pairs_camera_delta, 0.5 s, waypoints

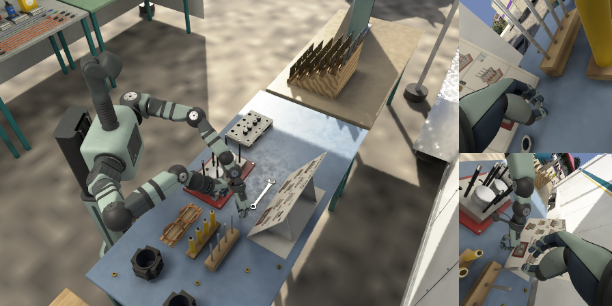R -38 168 1402, 12 74 67, 73 -52 45, 22, tips 13 22 104, 20 57 105, 5 57 105, -8 34 55. L 51 272 1635, -3 72 69, -47 -62 63, 12, tips 13 -27 104, 20 -51 105, 5 -52 105, -8 -34 51. Base. Camera 1428, -1 -68 -74

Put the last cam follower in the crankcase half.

R: position x=+0 y=+0 z=+1 rotation rx=-0.1 ry=+0.0 rz=+0.0 grip=-1 thumb thumb_x=+0 thumb_y=-1 thumb_z=+0 index index_x=+0 index_y=-1 index_z=+0 middle middle_x=+0 middle_y=+0 middle_z=+1 ring ring_x=+0 ring_y=+0 ring_z=+0 | L: position x=+0 y=-7 z=-7 rotation rx=+0.4 ry=+0.6 rz=-0.3 grip=-12 thumb thumb_x=+1 thumb_y=-8 thumb_z=-2 index index_x=-1 index_y=+3 index_z=-1 middle middle_x=+0 middle_y=+5 middle_z=-2 ring ring_x=+0 ring_y=-1 ring_z=-2 | base forward=+0 left=+0 turn_left=+0.0
